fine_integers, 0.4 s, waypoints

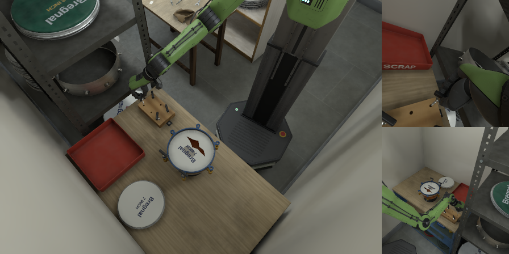R 506 -479 114, 0 0 -100, 56 -83 0, 5, tips 15 37 124, 24 57 126, 6 57 125, -10 43 56. Base. Camera 944 79 1116, -38 -25 -89, -55 84 0
50560,-47923,11394,-30006,-9288,18,549,1480,3660,12430,2407,5689,12562,640,5730,12521,-1001,4287,5571,0,0,0

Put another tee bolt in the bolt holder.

50397,-48104,11028,-30098,-8754,-283,0,1584,4797,12048,2289,5112,12373,598,5172,12262,-998,4291,5563,4,0,-13
